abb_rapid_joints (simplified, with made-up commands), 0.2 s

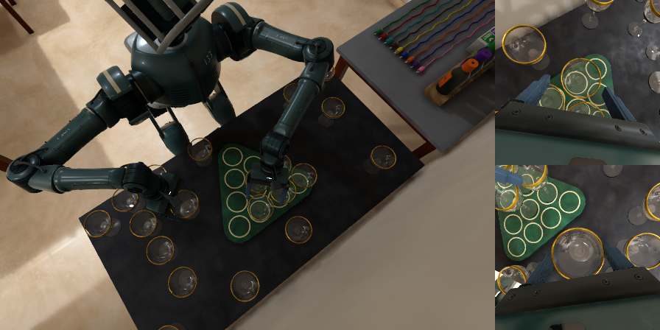R joints 115 75 -101 127 -85 73 19, 412 -254 179, 34 23 -91, 55 -83 0, 87. L joints 106 19 -105 90 -88 50 26, 545 -37 152, 36 -40 -84, -74 -68 1, 99. Torso joints 257. Base. Camera 665 -207 1044, -26 21 -94, 61 79 1
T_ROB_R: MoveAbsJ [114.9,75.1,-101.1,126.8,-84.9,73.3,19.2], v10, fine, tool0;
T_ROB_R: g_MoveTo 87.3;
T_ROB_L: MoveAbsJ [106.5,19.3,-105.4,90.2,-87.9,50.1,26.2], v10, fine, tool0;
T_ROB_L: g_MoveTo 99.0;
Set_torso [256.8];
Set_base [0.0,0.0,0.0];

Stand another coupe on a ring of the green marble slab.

T_ROB_R: MoveAbsJ [115.4,65.4,-99.3,122.5,-82.3,72.7,19.9], v300, fine, tool0;
T_ROB_R: g_MoveTo 82.3;
T_ROB_L: MoveAbsJ [111.0,24.6,-108.0,97.6,-86.5,54.4,32.5], v300, fine, tool0;
T_ROB_L: g_MoveTo 104.0;
Set_torso [258.7];
Set_base [-0.2,0.0,0.0];
